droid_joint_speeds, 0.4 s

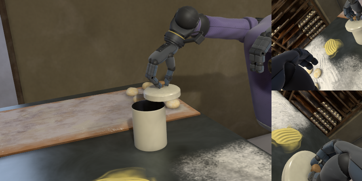R joints 113 4 -83 62 64 -81 58, 687 -6 212, -1 0 -100, 100 0 -1, 10, tips 18 29 104, 26 55 105, 7 55 105. L joints 118 55 -68 117 80 -99 59, 514 247 294, 0 0 -100, -100 0 0, 83, tips 17 11 104, 26 -92 107, 7 -92 107. Torso joints 207. Camera 1060 806 482, -32 -90 -31, -93 35 -7

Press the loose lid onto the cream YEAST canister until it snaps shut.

[-0.05, 0.08, 0.03, -0.20, 0.00, 0.13, -0.26, 1.00, -0.004, 0.000, -0.001, 0.000, 0.000, 0.000, 0.000, 0.000, 0.000, 0.00, 0.00, 0.00, 0.00, 0.00, 0.00, 0.00, 0.00, 0.000, 0.000, 0.000, 0.000, 0.000, 0.000, 0.000, 0.000, 0.000, 0.000]
